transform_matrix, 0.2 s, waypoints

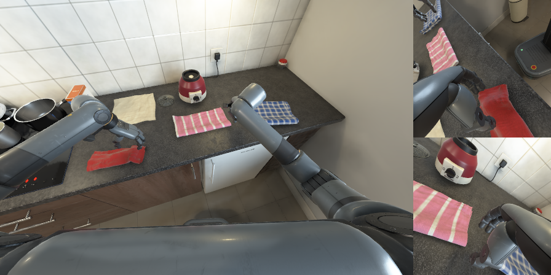R 613 -156 1000, -1 0 -100, 100 -1 -1, 55, tips 16 11 124, 27 82 124, 6 83 125, -16 83 121. L 456 328 984, -8 35 -93, -23 90 36, 60, tips 17 -8 123, 27 -85 124, 6 -85 125, -16 -85 121. Base. Head -2 55. Camera 122 -2 1511, 57 -2 -82, -3 -100 0
right matrix: 0.009 1.000 -0.008 0.613 1.000 -0.009 0.005 -0.156 0.005 -0.008 -1.000 1.000; gripper: 0.055; thumb: 0.016 0.011 0.124; index: 0.027 0.082 0.124; middle: 0.006 0.083 0.125; ring: -0.016 0.083 0.121
left matrix: -0.971 -0.227 -0.077 0.456 -0.239 0.905 0.353 0.328 -0.010 0.361 -0.933 0.984; gripper: 0.060; thumb: 0.017 -0.008 0.123; index: 0.027 -0.085 0.124; middle: 0.006 -0.085 0.125; ring: -0.016 -0.085 0.121
base: 0.000 0.000 0.000
head: -0.033 0.961

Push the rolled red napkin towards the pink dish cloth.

right thumb: 0.016 0.012 0.123
left matrix: -0.977 -0.202 -0.072 0.451 -0.214 0.907 0.362 0.336 -0.008 0.369 -0.930 0.967; gripper: 0.061
